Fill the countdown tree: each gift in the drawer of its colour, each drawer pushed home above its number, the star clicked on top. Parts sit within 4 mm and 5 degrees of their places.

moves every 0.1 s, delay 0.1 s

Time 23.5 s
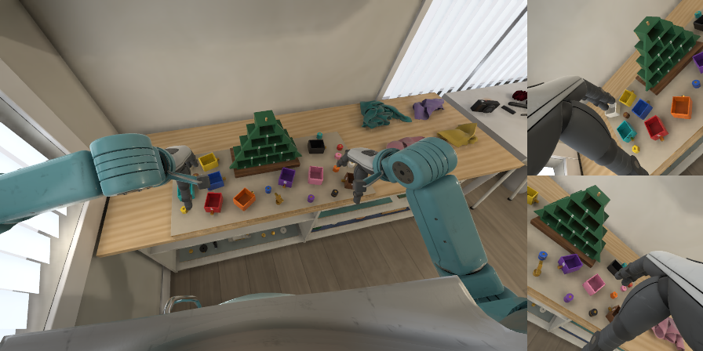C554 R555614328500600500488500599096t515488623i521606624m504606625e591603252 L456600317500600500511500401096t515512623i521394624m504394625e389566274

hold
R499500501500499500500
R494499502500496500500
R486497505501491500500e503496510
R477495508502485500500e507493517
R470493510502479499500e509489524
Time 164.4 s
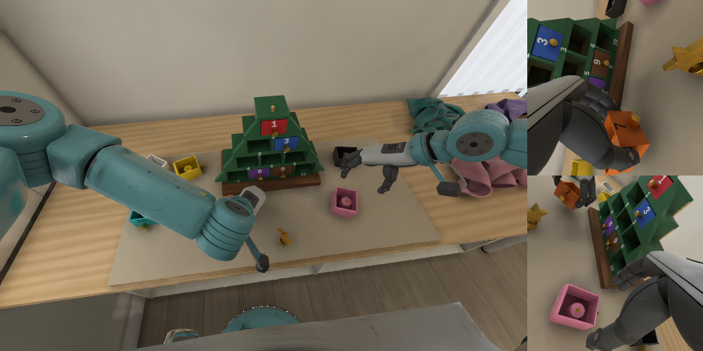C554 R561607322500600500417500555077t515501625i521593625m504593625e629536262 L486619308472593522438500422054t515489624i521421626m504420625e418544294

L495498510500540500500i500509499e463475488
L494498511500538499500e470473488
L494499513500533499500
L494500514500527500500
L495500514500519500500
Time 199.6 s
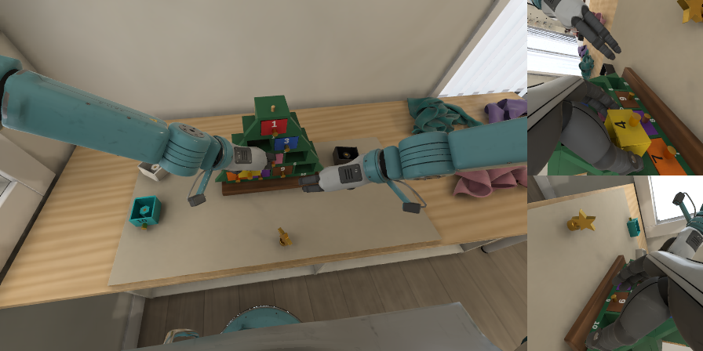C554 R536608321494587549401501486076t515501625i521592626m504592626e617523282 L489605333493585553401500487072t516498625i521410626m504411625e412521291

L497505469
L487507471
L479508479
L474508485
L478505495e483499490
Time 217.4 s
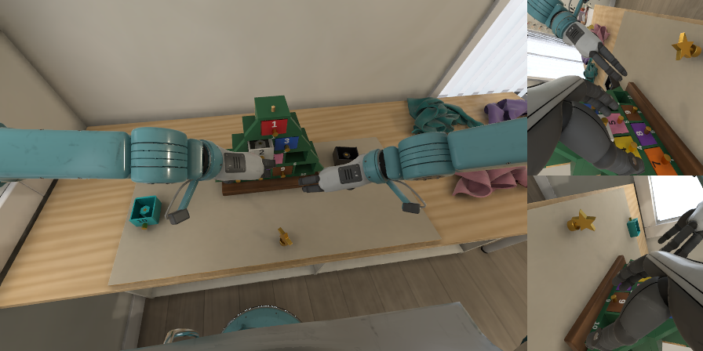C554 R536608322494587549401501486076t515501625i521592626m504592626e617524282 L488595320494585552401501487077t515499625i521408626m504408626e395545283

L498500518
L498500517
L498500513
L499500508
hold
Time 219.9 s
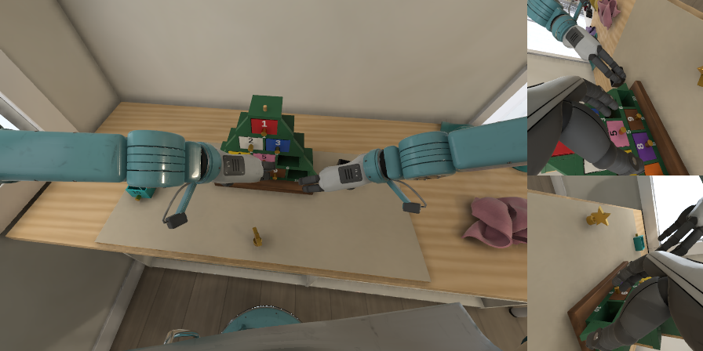C554 R536608321494587549401501486076t515501625i521592626m504592626e615524281 L488594318494585552401501487077t515499625i521408626m504408626e394544284

hold
hold
hold
hold
hold
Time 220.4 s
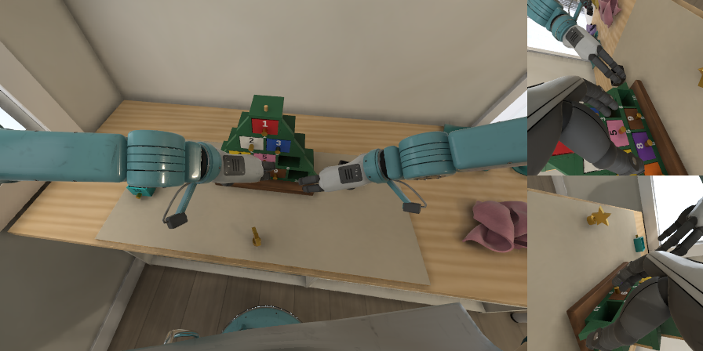C554 R536608321494587549401501486076t515501625i521592626m504592626e617524282 L488594318494585552401501487077t515499625i521408626m504408626e395544283

hold
R512500505
R523499511
R529497513
R531496514e519515473
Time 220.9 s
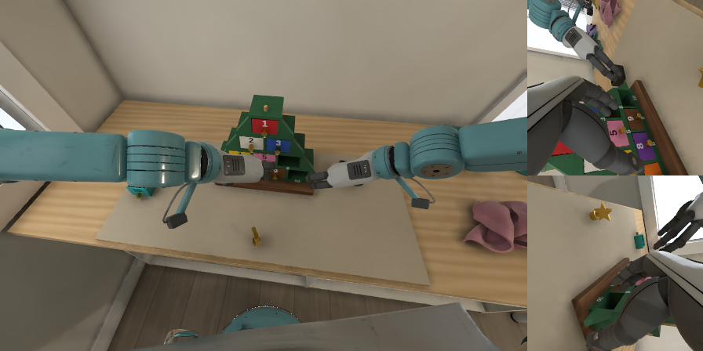C554 R544607325494587549401501486076t515501625i521592626m504592626e621525276 L488594318494585552401501487077t515499625i521408626m504408626e395544283

R533495514e519523470
R535492513499496499500e515523473
R535486512498487499500e508515483
R532487512496477499500e500507500
R525499516495468498500e488504525
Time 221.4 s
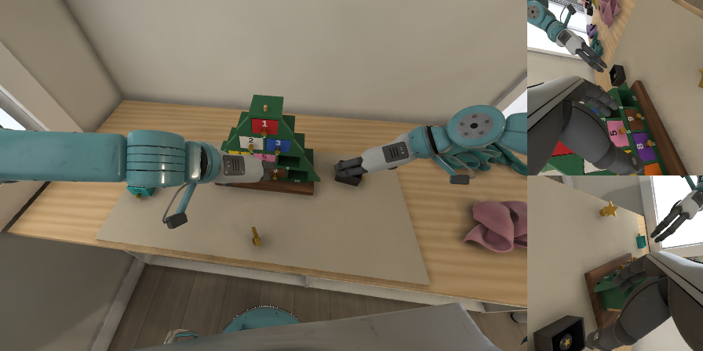C554 R562602332487589545405501469076t515501625i521592626m504592626e628534266 L488594318494585552401501487077t515499625i521408626m504408626e395544283

R518512520494462497500e474505548
R513519522494460496500e463505557
R511521521495461496500e457513554
R510523520496464495500e452521550
R508526516497469494500e453524540
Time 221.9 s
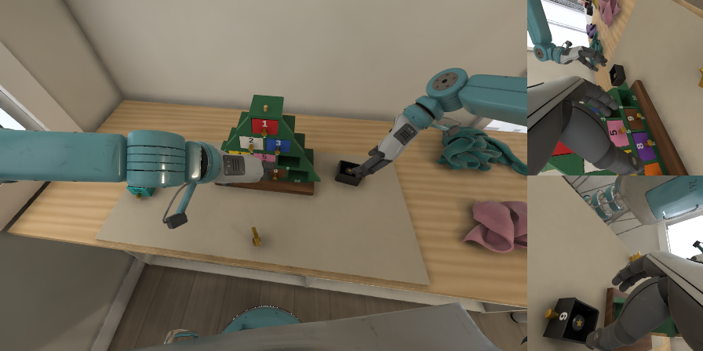C554 R569610340469592522442500419076t515501625i521592626m504592626e614538287 L488594318494585552401501487077t515499625i521408626m504408626e395544283

R505525511498477495500
R502521506499485496500
hold
R500504501
hold
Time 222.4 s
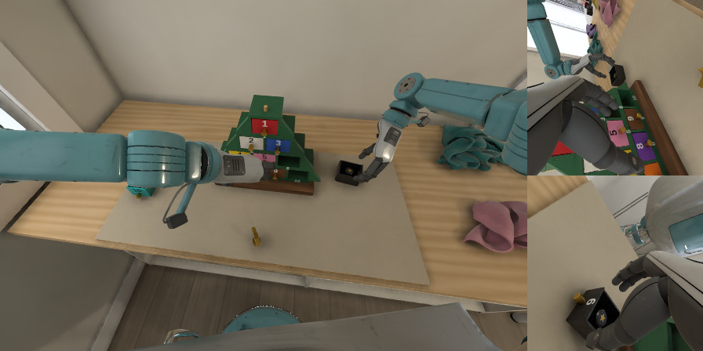C554 R571619344469594510468499405076t515501625i521592626m504592626e597547300 L488594318494585552401501487077t515499625i521408626m504408626e395544283

hold
R500514500t500504500i500496500m500496500 L481505503500501500500
R500525500501500500500t500510500i500491500m500490500 L461509506499502500500
R499521500t500512500i500489500m500488500 L446513508499504500500
R500510500t500503500i500498500m500499500 L440514510499505500500
Rt500514499i500491499m500496499 L437516510498506500500
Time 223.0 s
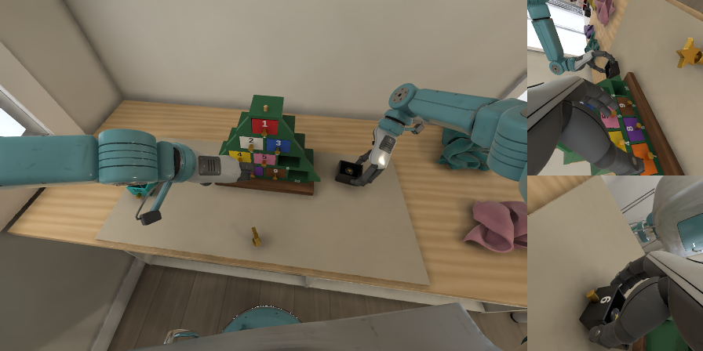C554 R571627344469595511468500405057t515511625i521583626m504582626e594552300 L471599320496586551400501492077t515499625i521408626m504408626e380542269

Rt501526496i500484498m500492498 L437515511498506500500
R500500500500500501500t502533492i499478496m500488497 L440514511499506500500
R500499500501500502500t502530493i499480497m500490498 L443513510499505501500
R499493498501501502500t502528494m500488498 L442514510499506501500
R496484494500503501500t502523496i500482498m500490499 L439515510499507501500
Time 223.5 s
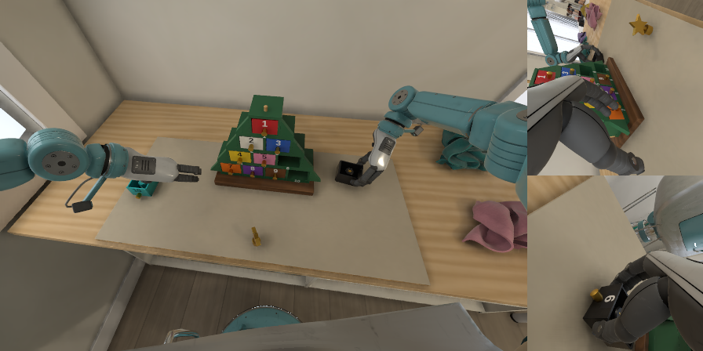C554 R571627344468594511468501405052t515515624i521582625m504582625e595552300 L441606325501587549400501500077t515499625i521408626m504408626e371539255

R490480485500508500500t502519497i500486499m500492499 L439517510499506500500e495511486
R484482475500513500500t501514498i500489499m500494499e538479476 L442518509499505500500e499509495
R478486465500518500500t500509498i500492499m500495499e540481469 L456520507500504501500e501509501
R472489459500522501500t500507499i500494499m500496499e539486463 L473522505500502501500
R469490456500524501500m500497500e534490462 L487517502500501501500
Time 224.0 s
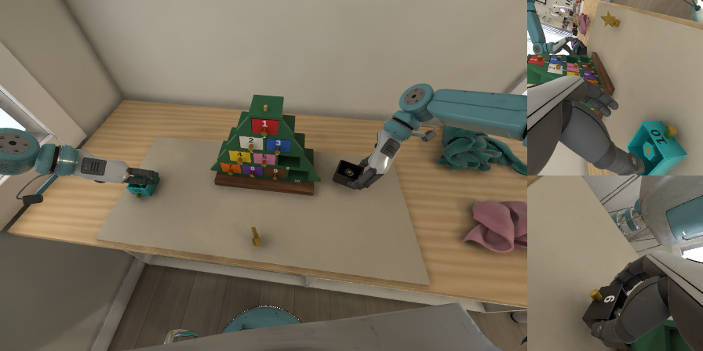C554 R565619334471594518451501413053t515513624i521581625m504582625e611543290 L411615330505588547401501510077t515499625i521408626m504408626e369545249

R469492457500525501500t500513499i500492500m500496500e528494464
R470493459500525501500t501516498i500490499m500495499e522495468
R471494462500524501500e516494475 L500500501500500500500
R472494469500521501500e510497483 L500500501
R474494477500518501500t501514498i499491499e505498492
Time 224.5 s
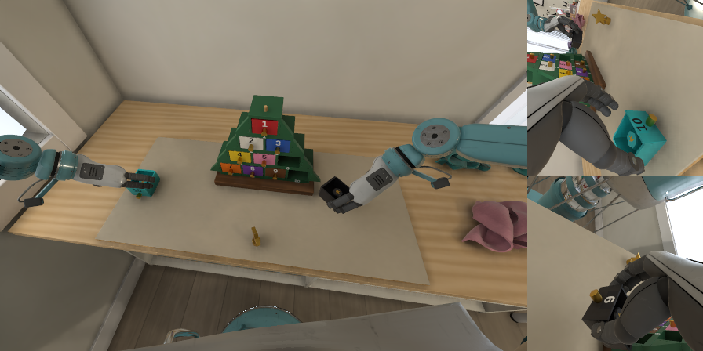C554 R547615311482593531416502446053t515513624i521581625m504581625e625539272 L408620331505588547401500511077t515499625i521408626m504408626e370547251

R476494483499516501500
R477494486499515501500
R477493491500514501500
R476493495500513501500
R474493502500513501500t501514499
